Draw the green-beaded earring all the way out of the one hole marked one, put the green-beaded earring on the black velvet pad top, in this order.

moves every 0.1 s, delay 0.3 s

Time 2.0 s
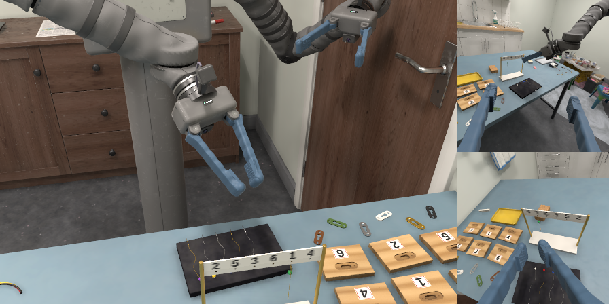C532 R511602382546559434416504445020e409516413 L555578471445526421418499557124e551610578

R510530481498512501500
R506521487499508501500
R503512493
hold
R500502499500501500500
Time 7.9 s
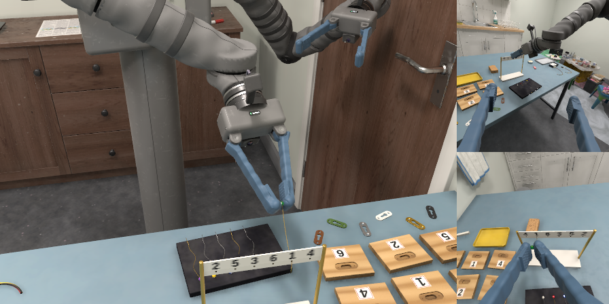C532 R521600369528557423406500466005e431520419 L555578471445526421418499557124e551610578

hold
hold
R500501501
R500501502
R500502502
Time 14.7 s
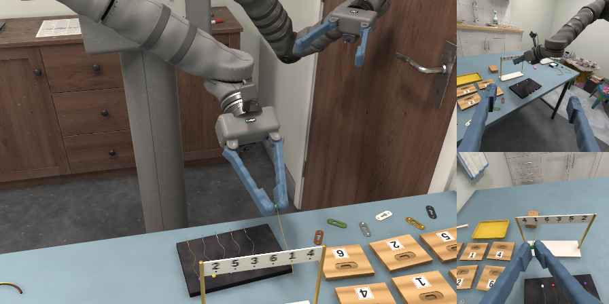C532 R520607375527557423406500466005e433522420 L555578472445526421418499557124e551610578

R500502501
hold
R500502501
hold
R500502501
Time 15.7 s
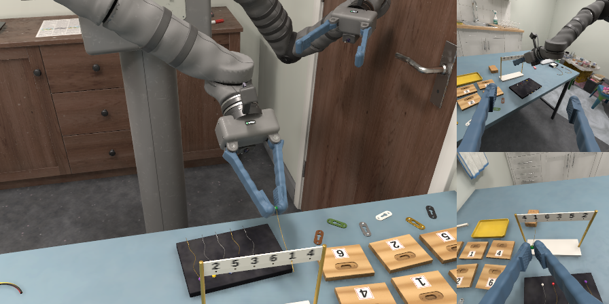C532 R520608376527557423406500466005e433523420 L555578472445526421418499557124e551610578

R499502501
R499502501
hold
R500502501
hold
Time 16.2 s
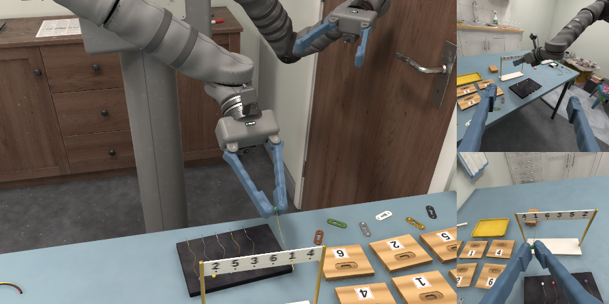C532 R520609376527557423406500466005e434523420 L555578472445526421418499557124e551610578

R500502501
R500502500
R500502500
R500502501
R500502501
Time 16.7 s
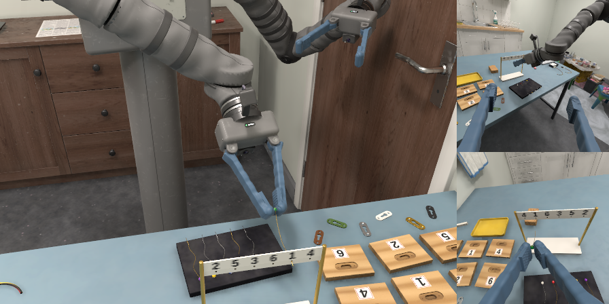C532 R520609377527557423406500466005e434524420 L555578472445526421418499557124e551610578

hold
R500502501
hold
hold
hold
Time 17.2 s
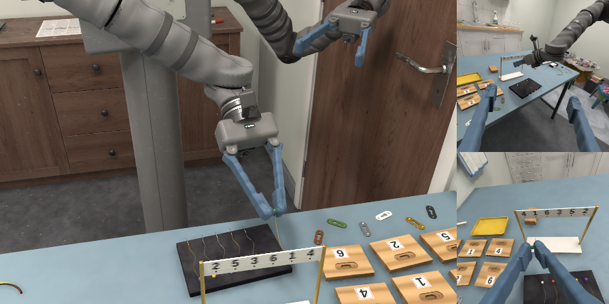C532 R520610377527557423406500466005e434524420 L555578472445526421418499557124e551610578

hold
hold
hold
hold
hold
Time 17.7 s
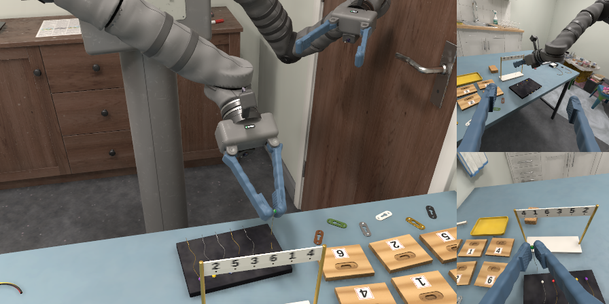C532 R520610377527557423406500466005e434525420 L555578472445526421418499557124e551610578

hold
hold
hold
hold
hold
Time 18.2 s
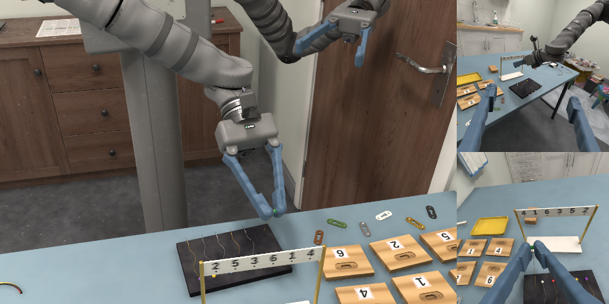C532 R520610377527557423406500466005e434525420 L555578472445526421418499557124e551610578

hold
hold
hold
hold
hold
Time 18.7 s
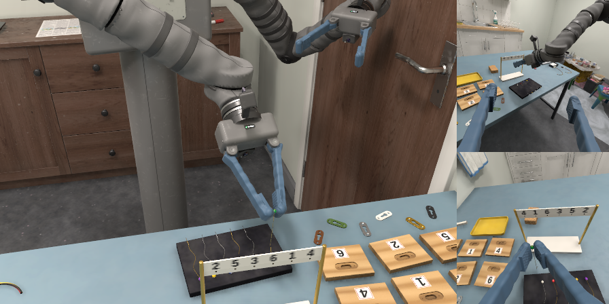C532 R520610377527557423406500466005e434525420 L555578472445526421418499557124e551610578

hold
hold
hold
hold
hold
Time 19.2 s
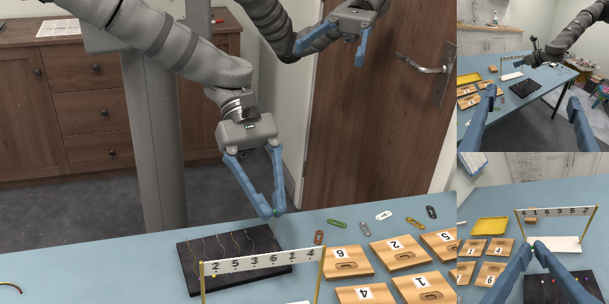C532 R520610377527557423406500466005e434525420 L555578472445526421418499557124e551610578

hold
hold
hold
hold
hold
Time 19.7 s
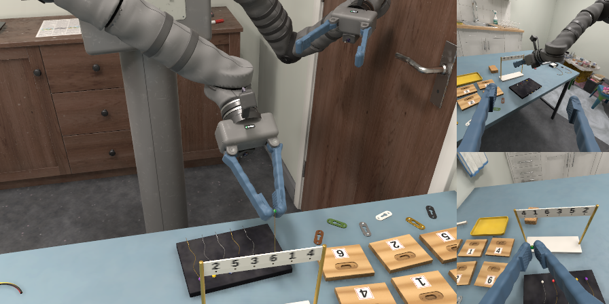C532 R520610377527557423406500466005e434525420 L555578472445526421418499557124e551610578

hold
hold
hold
hold
hold
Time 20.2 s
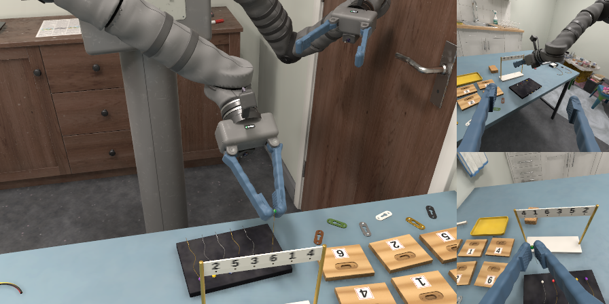C532 R520610377527557423406500466005e434525420 L555578472445526421418499557124e551610578

hold
hold
hold
hold
hold
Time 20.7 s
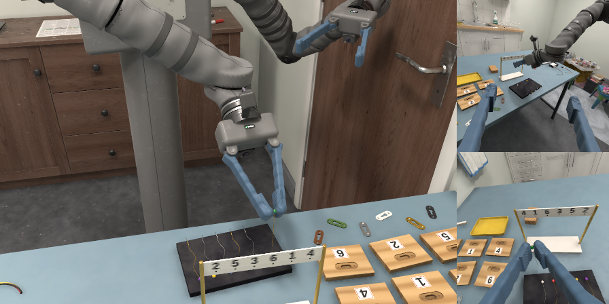C532 R520610377527557423406500466005e434525420 L555578472445526421418499557124e551610578

hold
hold
hold
hold
R500500503502499501500
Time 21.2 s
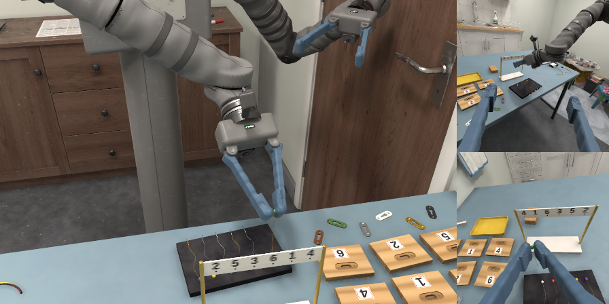C532 R520610377527557423406500466005e434525420 L555578472445526421418499557124e551610578

R501500505504497502500
R502501508507495503500
R502502510509494504500
R503504511511492506500
R503505510513491507500
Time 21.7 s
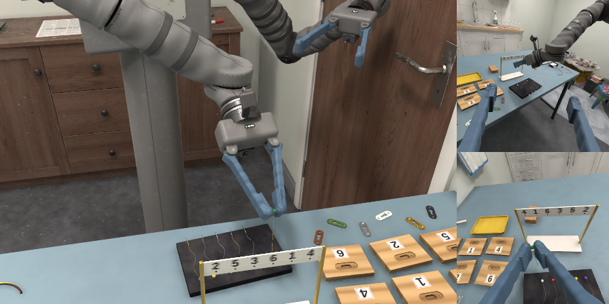C532 R520610378528559424406499466005e434524419 L555578472445526421418499557124e551610578

R504507509514489508500
R504509507515488508500
R504510505515488508500e492503496
R504511504515489507500e494504497
R503510503514490506500
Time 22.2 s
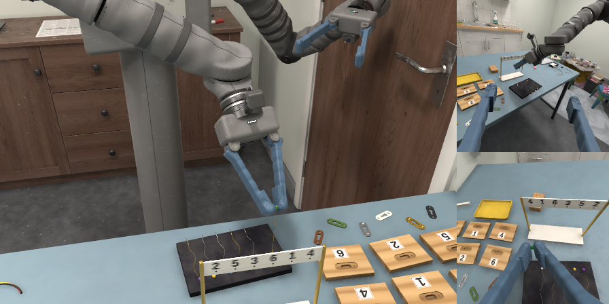C532 R521612382530571436410498456005e429523418 L555578472445526421418499557124e551610578

R502510502512491505500
R501508501510493505500
R501507501508494504500
R500508503
R498509506504498502500
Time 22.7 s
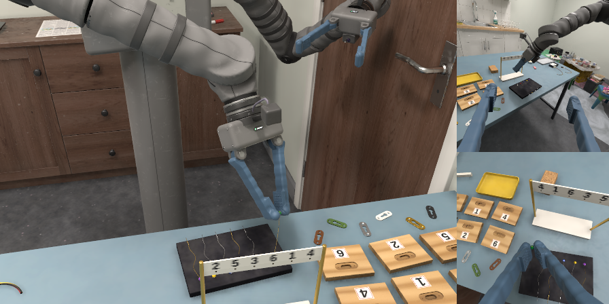C532 R522616383530584455418499443005e427525416 L555578472445526421418499557124e551610578

R497510508
R497512510502500502500
R496515513502500502500
R496518515503500502500
R495520516503500502500
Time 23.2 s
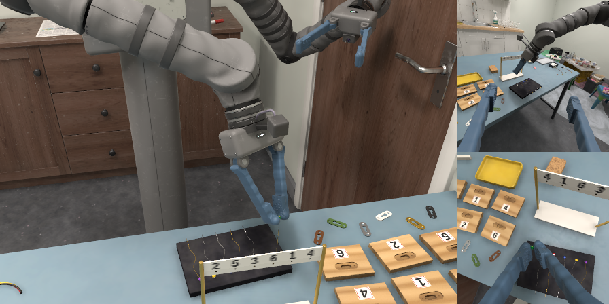C532 R522619385528589464421500439005e427528416 L555578472445526421418499557124e551610578

R495520517504500503500
R495520517504500503500
R495520517504500503500
R495521518504500503500
R495521518504500503500
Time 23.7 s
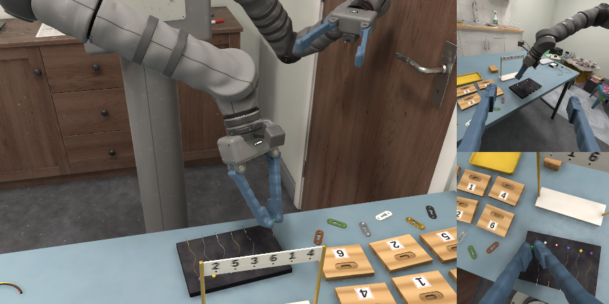C532 R520626390526591467421500439005e428531416 L555578471445526421418499557124e551610578

R495521518505500504500
R495521517505500504500
R495520516506500504500
R495519515505500504500
R496517513506500504500
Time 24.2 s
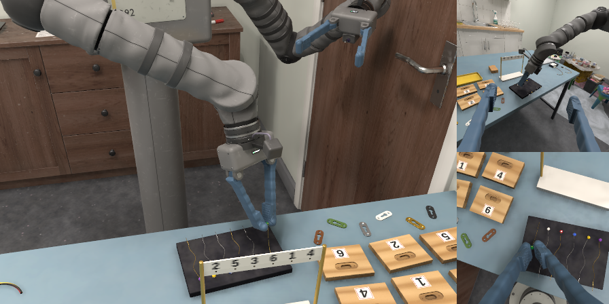C532 R518634397522593472421500439005e430535416 L555578472445526421418499557124e551610578

R496515512506500505500
R497512509506500505500
R498510508505500504500
hold
R499503502502500501500
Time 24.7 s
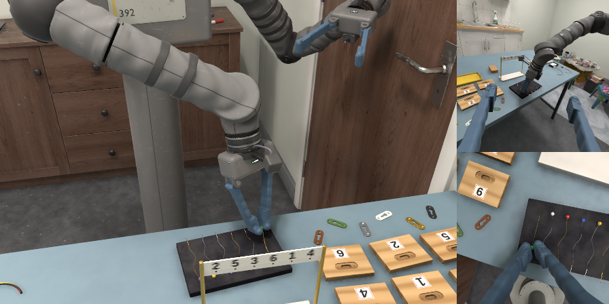C532 R516641403517596479421500439005e432539417 L555578472445526421418499557124e551610578

hold
R500500500
hold
hold
hold
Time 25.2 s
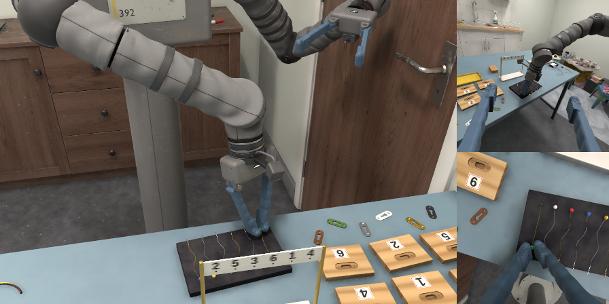C532 R516644405513598484421500439005e433541418 L555578472445526421418499557124e551610578

hold
hold
hold
hold
hold
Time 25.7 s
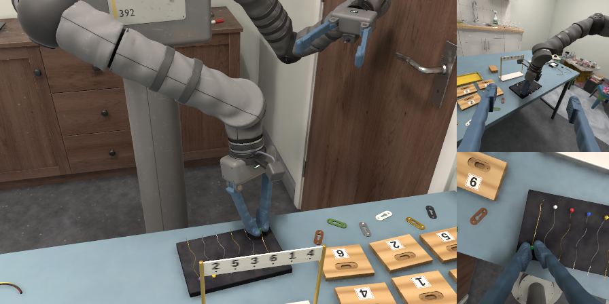C532 R516644405513598484421501439005e433541418 L555578472445526421418499557124e551610578

hold
hold
hold
hold
hold
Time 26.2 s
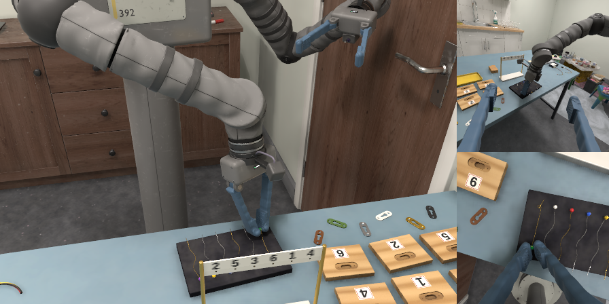C532 R516644405513598484421501439005e433541418 L555578472445526421418499557124e551610578

hold
hold
hold
R500500500500500500508
hold
